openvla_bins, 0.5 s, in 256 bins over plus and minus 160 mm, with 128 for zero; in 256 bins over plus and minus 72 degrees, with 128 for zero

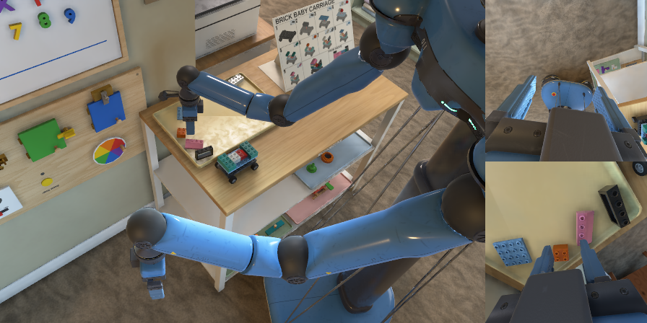R -186 -127 1442, -7 61 79, 10 79 -60, 45. L -201 261 945, -8 60 79, -15 -79 59, 94. Base. Camera 1155, 8 -60 -79

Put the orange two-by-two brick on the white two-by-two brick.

102 126 144 128 133 135 121 128 128 128 128 128 128 255 128 128 128
